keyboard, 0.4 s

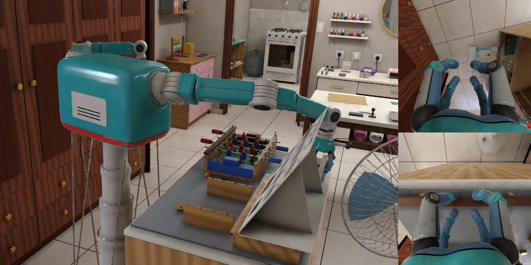R 497 632 1446, 1 100 -1, -92 1 -39, 40, tips 0 -27 123, 27 0 123, 0 27 123, -26 0 123. L -291 510 2121, -1 100 -1, 98 1 18, 33, tips 0 23 123, 23 0 123, 0 -23 123, -24 0 123. Base. Camera 675, 1 33 94, 100 -4 0

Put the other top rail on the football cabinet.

R> f7 w1
